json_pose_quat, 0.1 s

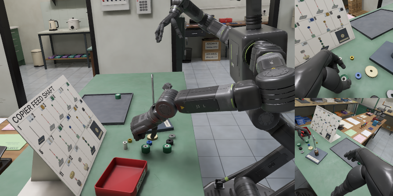R 374 -192 338, -16 39 -91, 92 39 0, 96, tips 15 -12 123, 21 106 124, 4 106 125, -13 107 122, -28 104 102. L 471 333 63, -5 -42 -91, -99 13 0, 20, tips 15 -22 124, 15 -71 125, 6 -43 74, -10 -40 66, -21 -39 60. Base. Camera 364 1199 540, 10 -93 -35, -99 -8 -6
{"right": {"position": [0.374, -0.192, 0.338], "rotation": [0.179, -0.537, -0.816, -0.119], "gripper": 0.096, "thumb": [0.015, -0.012, 0.123], "index": [0.021, 0.106, 0.124], "middle": [0.004, 0.106, 0.125], "ring": [-0.013, 0.107, 0.122], "little": [-0.028, 0.104, 0.102]}, "left": {"position": [0.471, 0.333, 0.063], "rotation": [0.160, 0.644, -0.734, 0.144], "gripper": 0.020, "thumb": [0.015, -0.022, 0.124], "index": [0.015, -0.071, 0.125], "middle": [0.006, -0.043, 0.074], "ring": [-0.010, -0.040, 0.066], "little": [-0.021, -0.039, 0.060]}, "base": [0.000, 0.000, 0.000]}

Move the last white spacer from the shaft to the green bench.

{"left": {"position": [0.467, 0.285, 0.075], "rotation": [0.161, 0.643, -0.735, 0.143], "gripper": 0.016, "thumb": [0.015, -0.025, 0.124], "index": [0.015, -0.067, 0.125], "middle": [0.006, -0.044, 0.074]}}
